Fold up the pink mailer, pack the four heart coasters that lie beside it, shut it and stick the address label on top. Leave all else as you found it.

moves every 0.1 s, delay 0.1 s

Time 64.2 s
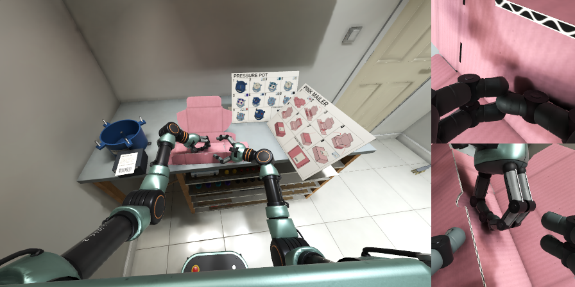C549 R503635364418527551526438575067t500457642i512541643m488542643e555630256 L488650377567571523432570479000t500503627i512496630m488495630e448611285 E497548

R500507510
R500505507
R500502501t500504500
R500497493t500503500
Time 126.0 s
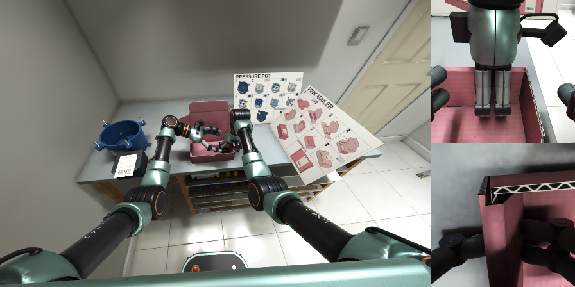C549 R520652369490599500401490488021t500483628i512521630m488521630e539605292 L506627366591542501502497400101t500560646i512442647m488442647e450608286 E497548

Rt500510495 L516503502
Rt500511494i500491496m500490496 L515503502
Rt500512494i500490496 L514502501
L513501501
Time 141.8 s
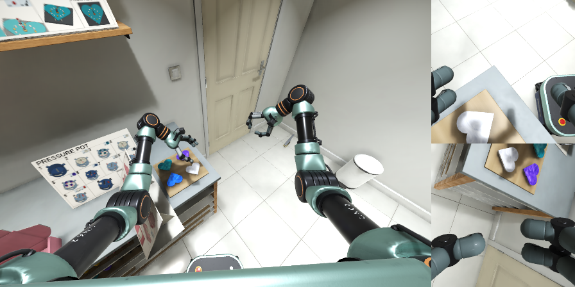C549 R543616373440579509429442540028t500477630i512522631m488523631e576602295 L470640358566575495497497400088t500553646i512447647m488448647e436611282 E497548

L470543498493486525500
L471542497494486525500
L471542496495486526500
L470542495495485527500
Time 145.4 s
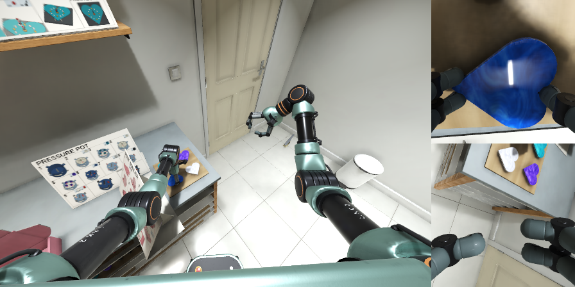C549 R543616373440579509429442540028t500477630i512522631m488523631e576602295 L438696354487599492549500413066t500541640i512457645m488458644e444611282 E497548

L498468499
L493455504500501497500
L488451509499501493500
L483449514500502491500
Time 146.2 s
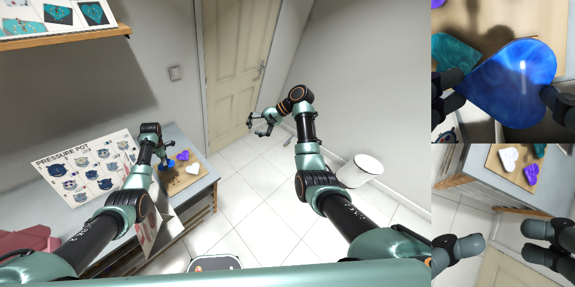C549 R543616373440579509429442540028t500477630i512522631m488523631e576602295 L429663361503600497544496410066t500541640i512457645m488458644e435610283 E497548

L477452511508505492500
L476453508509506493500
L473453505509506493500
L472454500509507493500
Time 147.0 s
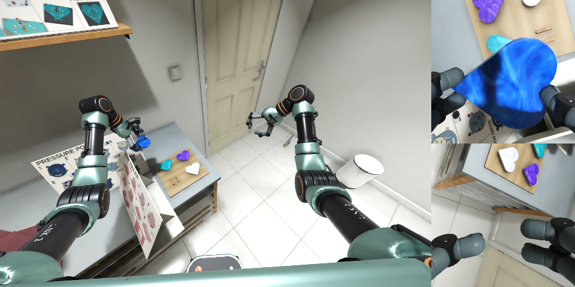C549 R543616373440579509429442540028t500477630i512522631m488523631e576602295 L407626364523596518526512404066t500541640i512457645m488458644e409602282 E497548

L462483466504511496500
L464494461501510496500
L468502460498509497500
L471509458495508497500
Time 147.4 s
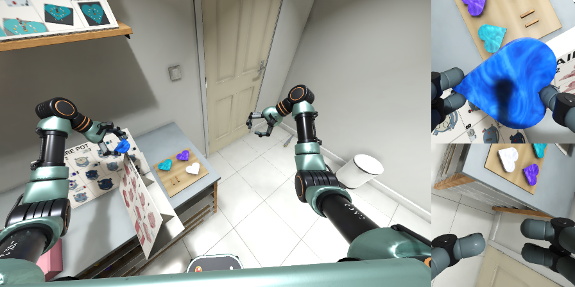C549 R543616373440579509429442540028t500477630i512522631m488523631e576602295 L393621351531593518512515402066t500541640i512457645m488458644e391599270 E497548

L474513457494507497500
L475517456493505497500
L476519457493504497500
L476520456492503497500
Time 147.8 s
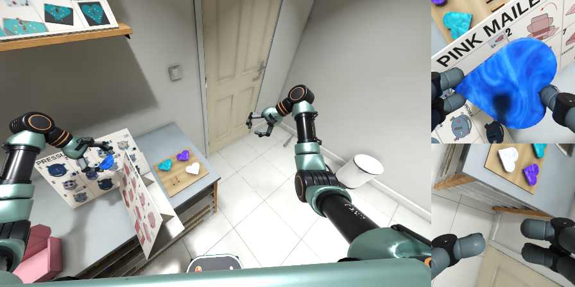C549 R543616373440579509429442540028t500477630i512522631m488523631e576602295 L380628331537593506503505400066t500541640i512457645m488458644e377594252 E497548

L477521456491502497500
L479521456491501498500
L479521456491501498500
L479521456491500499500
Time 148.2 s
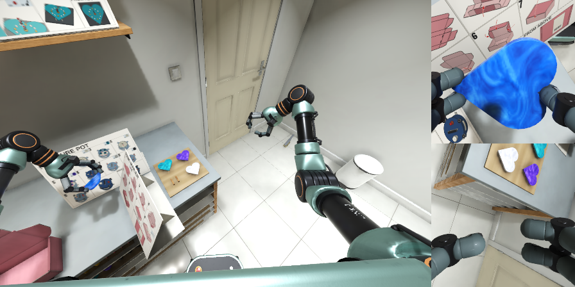C549 R544616373440579509429442540028t500477630i512522631m488523631e576602295 L372636316540592495501494400066t500541640i512457645m488458644e372590243 E497548

L479521456491499499500
L479521455492499499500
L478521455492498500500
L477521455493498501500
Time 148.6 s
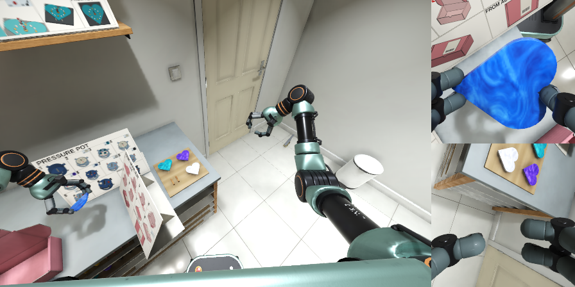C549 R543616373440579509429442540028t500477630i512522631m488523631e576602295 L363645298542590485502483402066t500541640i512457645m488458644e367583233 E497548

L477520457493497502500
L477519458494497503500
L476519458495497504500
L474519458496498505500
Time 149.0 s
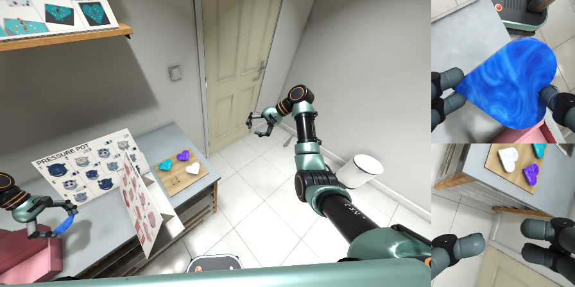C549 R544616374440579509429442540028t500477630i512522631m488523631e576602295 L353655280540589478507474404066t500541640i512457645m488458644e365576227 E497548

L474519460497498506500
L472520462498498507500
L470520462499499509500
L468519465501500511500
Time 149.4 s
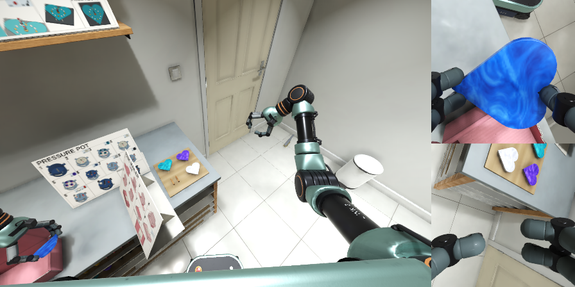C549 R544616374440579509429442540028t500477630i512522631m488523631e576602296 L341664264533591476512471405066t500541640i512457645m488458644e363570224 E497548

L466519466502500513500
L464519470504501514500
L462518473506503516500
L460517479509504518500
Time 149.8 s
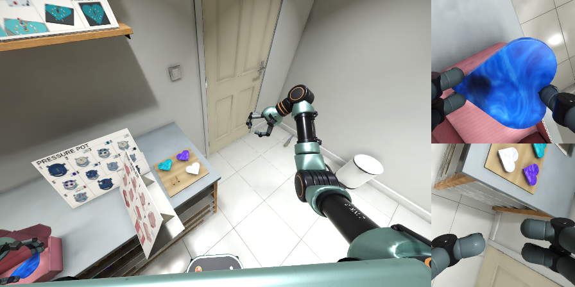C549 R544616374440579509429442540028t500477630i512522631m488523631e576602296 L323674250513597481516479404066t500541640i512457645m488458644e362565222 E497548

L459515484511505519500
L464512491512505518500
L472508495510505515500
L484503498506503509500
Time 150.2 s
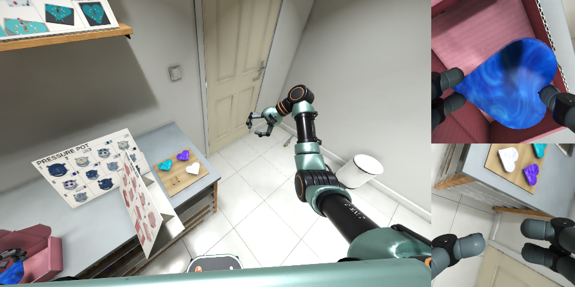C549 R544616374440579509429442540028t500477630i512522631m488523631e576602296 L307679246488599496512497401066t500541640i512457645m488458644e362564220 E497548

L495500499503501504500
hold
hold
L501506499
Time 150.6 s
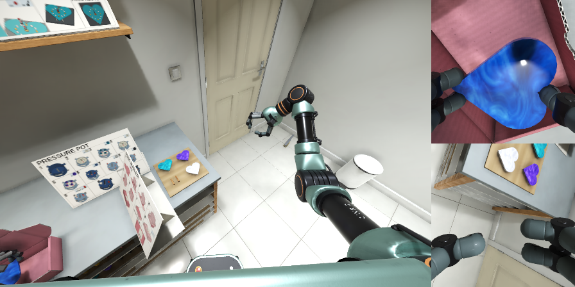C549 R544616374440579509429442540028t500477630i512522631m488523631e576602296 L306680246485599498512500401066t500541640i512457645m488458644e362564219 E497548

L500514498
L502520498500499500500
L501524498
L501531498500499501500
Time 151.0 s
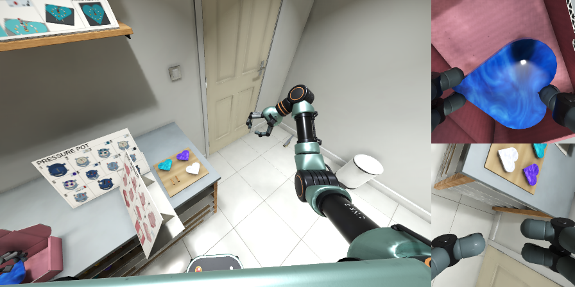C549 R544616374440579509429442540028t500477630i512522631m488523631e576602296 L306686246485599498512500401066t500541640i512457645m488458644e366575215 E497548

L502531498
L502525499t500490499i500509499
L501513500t500495500i500504500m500504500
L501505499500500500500t500500501i500500501m500500501
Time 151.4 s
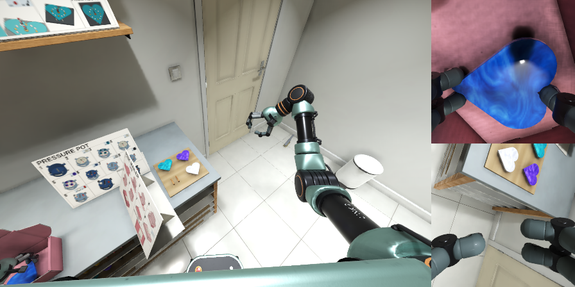C549 R544616374440579509429442540028t500477630i512522631m488523631e576602296 L306699246485599498513500401067t500542641i512457645m488458644e373594219 E497548

Lt500501502i500498501m500498502
Lt500502503i500497501m500497502
Lt500504502i500496501m500496501
Lt500506502i500494501m500495501
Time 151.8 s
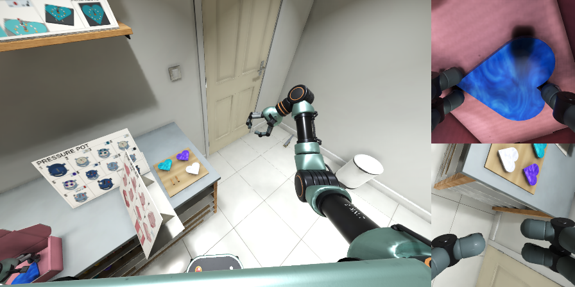C549 R543616374440579509429442540028t500477630i512522631m488523631e576602296 L305699246485599498513500401071t500544643i512456646m488456646e373594220 E497548

Li500493501
Lt500504501i500493500
Lt500503501i500493500
hold
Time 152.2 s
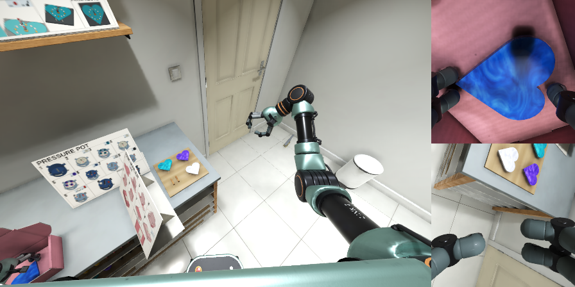C549 R543616374440579509429442540028t500477630i512522631m488523631e576602296 L305699246485599498513500401082t500550645i512450646m488452647e373594220 E497548

hold
Lt500501501i500496501
hold
hold
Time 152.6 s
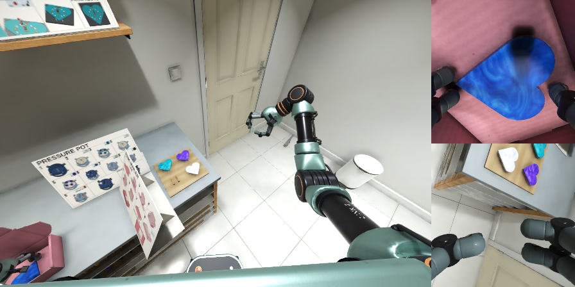C549 R543616374440579509429442540028t500477630i512522631m488523631e576602296 L305699246485599498513500401084t500551646i512448647m488452647e373594220 E497548

Lt500499500i500498500
hold
Lt500494499i500503500m500504500
L500491500t500490499i500507500m500507500
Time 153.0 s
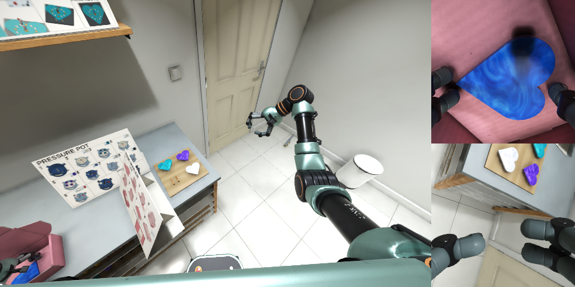C549 R543616374440579509429442540028t500477630i512522631m488523631e576602296 L305699246485599498513500401084t500551646i512447647m488452647e373594220 E497548

L499476501t500489499i500509500m500508500
L499466501t500504500i500501500m500496500
L502468500t500508500
L503481500
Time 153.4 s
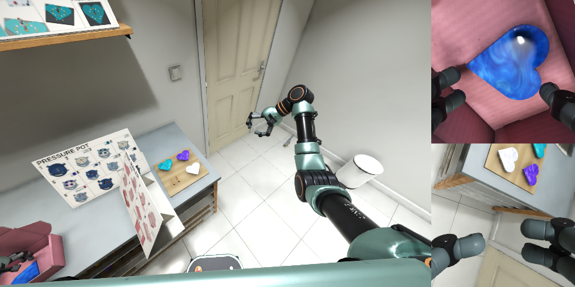C549 R544616374440579509429442540028t500477630i512522631m488523631e577602296 L305690246484599498513500401074t500545646i512453647m488455647e370585215 E497548

L502492500500500499500
hold
hold
hold
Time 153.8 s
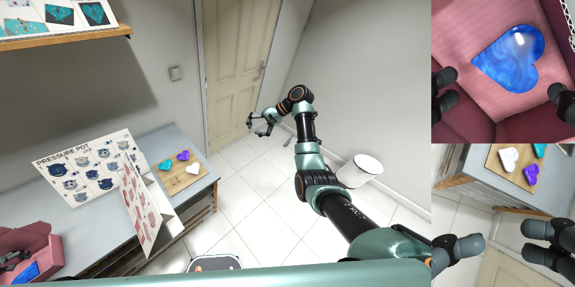C549 R544616374440579509429442540028t500477630i512522631m488523631e576602296 L305687246485599498513500401082t500550645i512451647m488451647e367579214 E497548

hold
L511487501496504496500t500506500i500494500m500494500
L520476503491508492500t500509500i500491500m500491500
R502499499 L525469505489510490500
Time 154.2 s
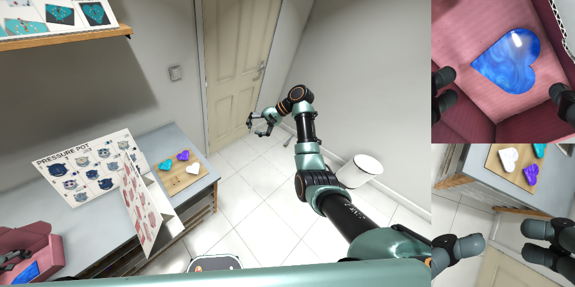C549 R544616374440579509429442540028t500477630i512522631m488523631e577602296 L309683247490599493507493400091t500555645i512446647m488446647e365573216 E497548

L529472509489511489500
L535476518489514488500
L538477528491515488500
R501499498 L536477534495514489500e499494510
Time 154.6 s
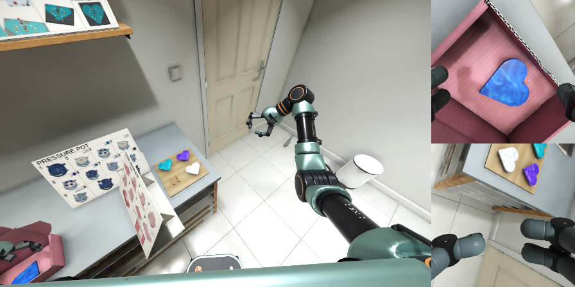C549 R544616374440579509429442540028t500477630i512522631m488523631e576602296 L321674252502598480489480403099t500558645i512443647m488443647e361562224 E497548

L532477536499512491500e500500503
L530478538501511493500e500503500
L528478538503510496500e501505500
L528479540505510496500e501509498
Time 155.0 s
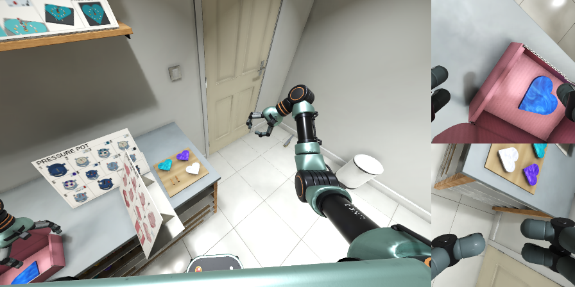C549 R544615373440579509429442540028t500477630i512522631m488523631e577602296 L335664271509597477468481407099t500559645i512443647m488442647e361560227 E497548

L527479540507510497500e502512498
L528479540507510497500e503514498
L528478539508509498500e503515500
L528479538509509499500
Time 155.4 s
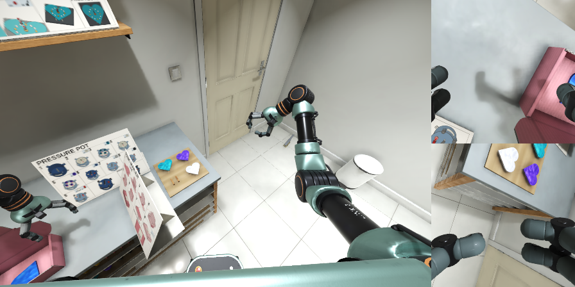C549 R544615373440579509429442540028t500477630i512522631m488523631e576602295 L344657286510598484456490411099t500559645i512443647m488442647e362564227 E497548

L528478539510510499500
L529478538510510499500
L530477538511510499500
L531477537511510500500
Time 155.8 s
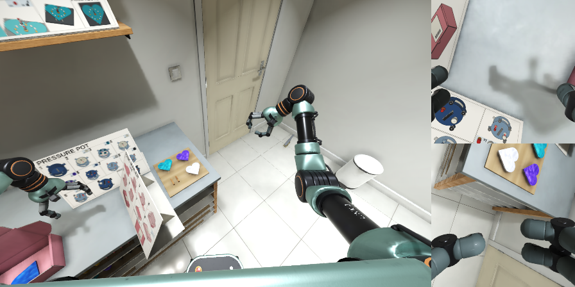C549 R544616373440579509429442540028t500477630i512522631m488523631e576602295 L355649303510599496444502417099t500559645i512443647m488442647e363571228 E497548

L531477535511510500500
L532476535511510500500
L532477534512510501500
L533477534512511501500
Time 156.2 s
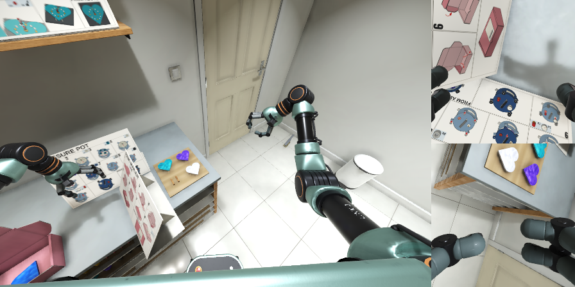C549 R544616373440579509429442540028t500477630i512522631m488523631e576602295 L368639318510599510433514427099t500559645i512443647m488442647e366580232 E497548

L534476533512511501500
L535477532511511501500
L537478532511511502500
L539479531511512503500
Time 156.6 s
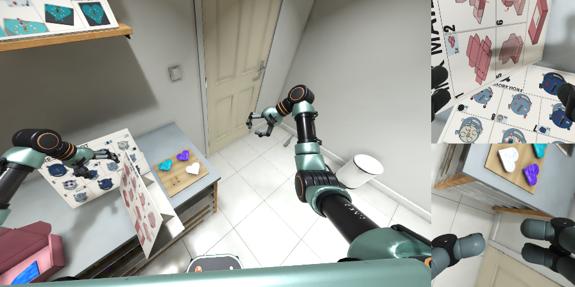C549 R544616373440579509429442540028t500477630i512522631m488523631e576602295 L381630333511596524422524442099t500559645i512443647m488442647e372591240 E497548

L540481530510512503500
L542484528509512502500
L543489526507512502500
L545495525505512502500
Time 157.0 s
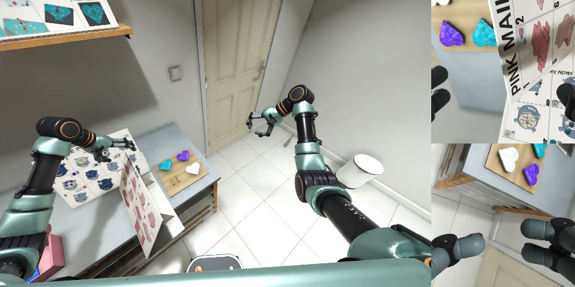C549 R544616373440579509429442540028t500477630i512522631m488523631e576602295 L398623346513593535413527460099t500559645i512443647m488442647e384604252 E497548

L546501523503512502500
L547508521501511502500
L548515518499511502500
L547521515496511502500
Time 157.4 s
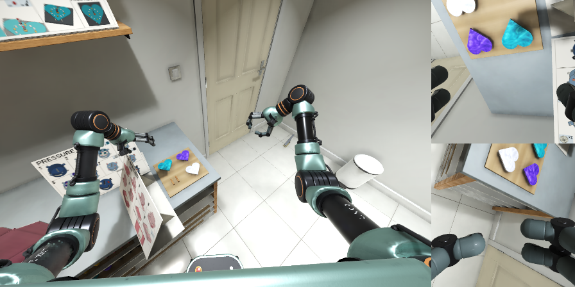C549 R544616373440579509429442540028t500477630i512522631m488523631e576602295 L417625356516592536407526476099t500559645i512443647m488442647e405613266 E497548

L545525512495511502500
L543529510494510502500
L540532508494509502500
L539534507494508503500
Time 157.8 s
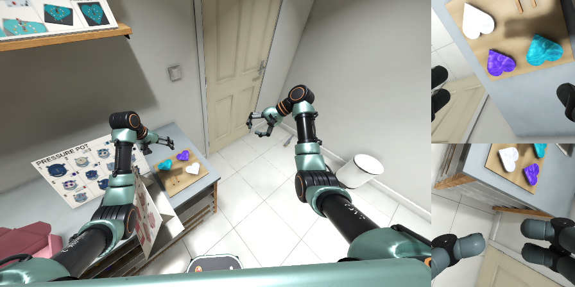C549 R543616373440579509429442540028t500477630i512522631m488523631e576602295 L437638361518595524403521490099t500559645i512442647m488442647e431617275 E497548

L536536505495508503500
L534538504495508504500
L532542504496508505500
L530543505497507506500
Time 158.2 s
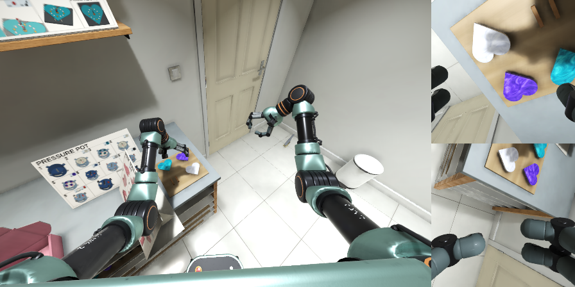C549 R543616373440579509429442540028t500477630i512522631m488523631e576602295 L450652363516598515401516498099t500559645i512442647m488442647e442616277 E497548

L527545505499507507500
L523545506501506507500
L518544505502506507500
L513539505503505507500
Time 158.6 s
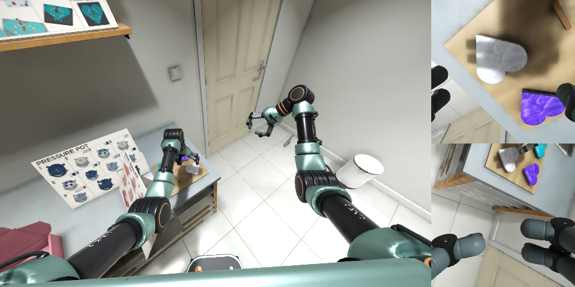C549 R543616373440579509429442540028t500477630i512522631m488523631e576602295 L461671366508599513401507508099t500559645i512442647m488442647e452614278 E497548

L509529504503504505500
L504514502
L500502499
L499499498501500500500
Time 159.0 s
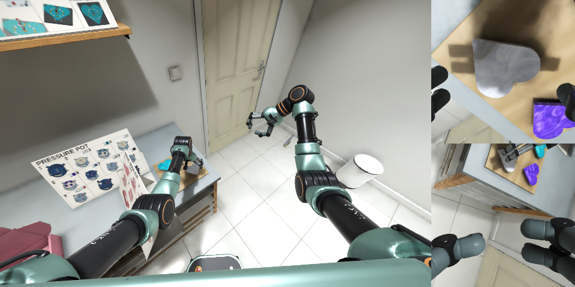C549 R543616373440579509429442540028t500477630i512522631m488523631e576602295 L464682368502599515401500513099t500559645i512442647m488442647e455612280 E497548

L499499498
hold
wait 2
R499498498
R498498497
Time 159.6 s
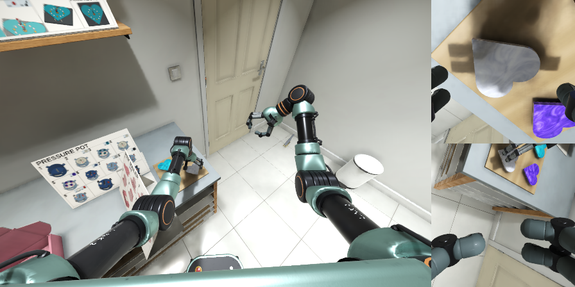C549 R543616373440579509429442540028t500477630i512522631m488523631e576602295 L464682368502599516401500513099t500559645i512442647m488442647e455612280 E497548

R499498497
hold
hold
L498514499500498500500
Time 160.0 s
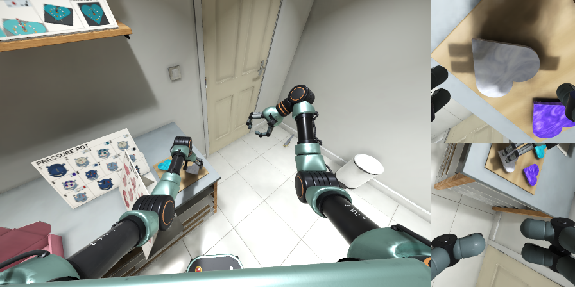C549 R543615373440579509429442540028t500477630i512522631m488523631e576603295 L464682368502599516401500513099t500559645i512442647m488442647e455612280 E497548

L497528500500497500500
L497533500
L497527501501499500500
L498516499500499500500
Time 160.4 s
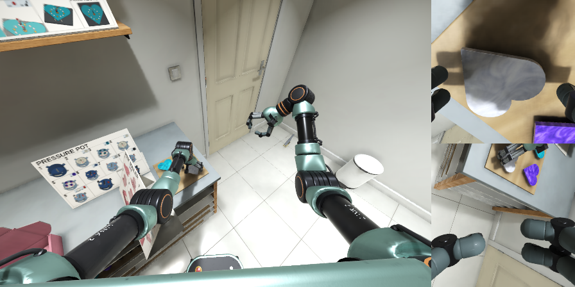C549 R543615373440579509429442540028t500477630i512522631m488523631e576603295 L463694368501599516400500510099t500559645i512442647m488442647e453608285 E497548

hold
hold
Lt500493500i500503500m500503500
Lt500485498i500511500m500511500
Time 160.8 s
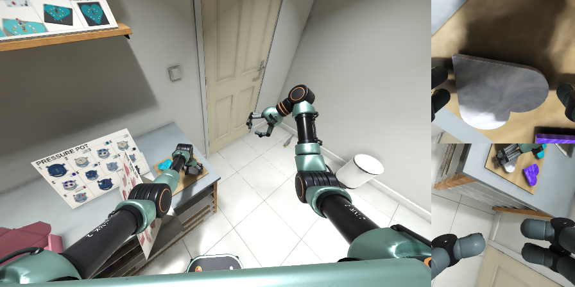C549 R543615373440579509429442540028t500477630i512522631m488523631e576603295 L463696368501599515400500509097t500557645i512443647m488443647e452606286 E497548

Lt500487499m500511500
Lt500493500i500511498m500511498
Lt500506502i500500499m500501500
Lt500500501i500501500m500502500
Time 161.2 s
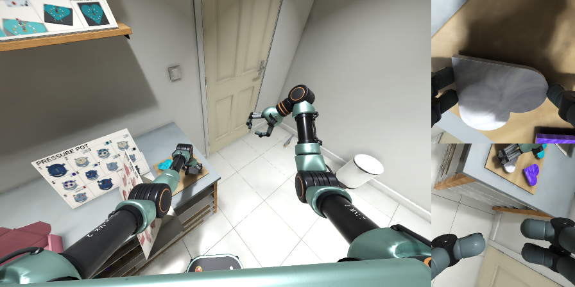C549 R543615373440579509429442540028t500477630i512522631m488523631e576603295 L463696368501599515400500509080t500549645i512452646m488452646e452606286 E497548

Lt500492501i500503501m500503501
Lt500487499i500511500m500511500
Li500511500m500512500
Li500511500
Lt500489500
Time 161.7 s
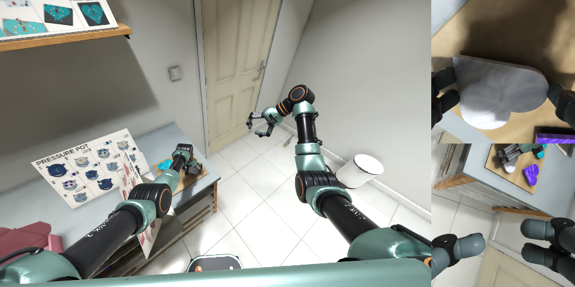C549 R543615373440579509429442540028t500477630i512522631m488523631e576603295 L463696368501599515400500509079t500550645i512454647m488453647e452606286 E497548

Li500509500
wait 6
L499498497
hold
hold
hold
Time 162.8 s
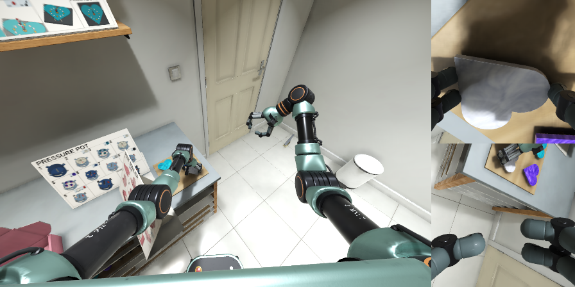C549 R543615373440579509429442540028t500477630i512522631m488523631e576603295 L463695368501599515400500509079t500550645i512454647m488454647e452607286 E497548

L498483498
L494468499500499499500
L480463502500496498500
L464466505499494497500
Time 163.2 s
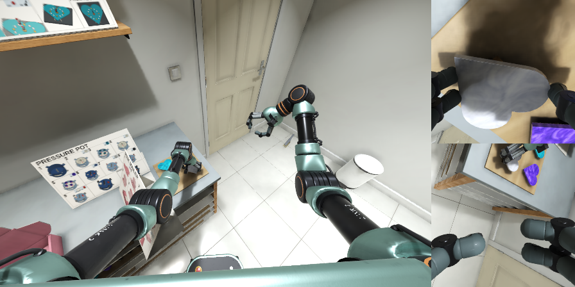C549 R543615373440579509429442540028t500477630i512522631m488523631e576603294 L461687368502599515400501508079t500550645i512454647m488454647e452611281 E497548

L456469509500493496500
L454468512501493494500
R498499499 L457467513503493494500
L458464514504494494500
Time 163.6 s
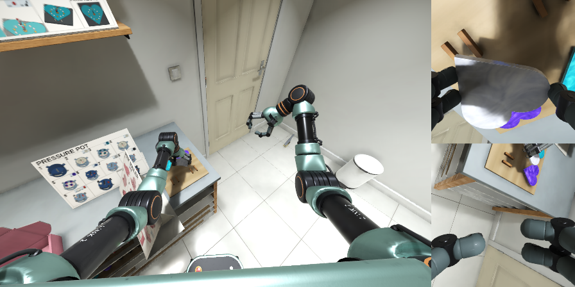C549 R543615373440579509429442540028t500477630i512522631m488523631e576603295 L444675373507598516400508498079t500550645i512454647m488454647e440610283 E497548

L462464513505495494500
L461462512506495493500
L461462511507495493500
L461462510508495493500
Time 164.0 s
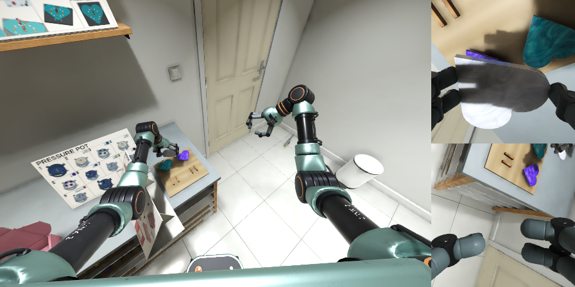C549 R543615373440579509429442540028t500477630i512522631m488523631e576603295 L428660379514596525402517492079t500550645i512454647m488454647e427607285 E497548

L460462507508495494500
L460462504509496494500
L459463500509496493500
L459465496508496493500
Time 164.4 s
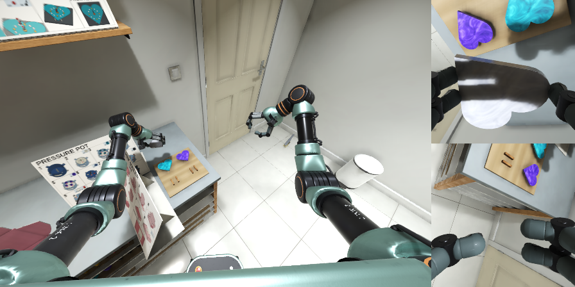C549 R543615372440579509429442540028t500477630i512522631m488523631e576603294 L414647382520591535404526488079t500550645i512454647m488454647e417605283 E497548

L457467490507497493500
L457471485507497493500
L456476479506497493500
L457481473504497494500
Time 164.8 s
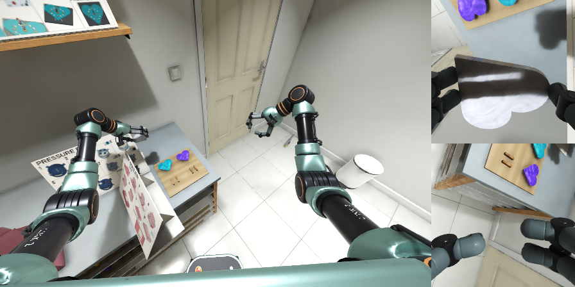C549 R543615372440579509429442540028t500477630i512522631m488523631e576603294 L396633379527585546408537487079t500550645i512454647m488454647e401602277 E497548

L459488467502498494500
L462494463500498495500
L465501460498498495500
L468505457496498495500
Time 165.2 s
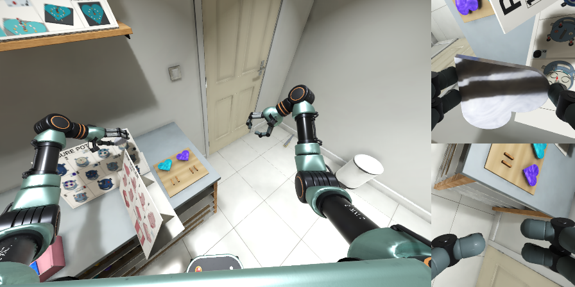C549 R543615373440579509429442540028t500477630i512522631m488523631e577603295 L378628365532581550412545484079t500550645i512454647m488454647e383597260 E497548

L471510454494499496500
L474512454493499497500
L476514453492498497500
L478515452491498497500
